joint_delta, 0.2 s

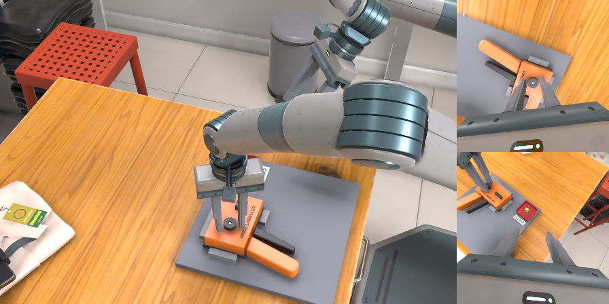R joints 90 13 -68 125 -110 99 71, 514 79 158, 44 32 -84, 58 -81 0, 70. L joints -35 146 13 109 -49 50 149, 556 373 69, 0 0 -100, 85 52 0, 36. Torso joints 520. Camera 283 1009 1006, 27 -63 -72, -93 -38 -2

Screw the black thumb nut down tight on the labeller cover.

L499503499500499500501480
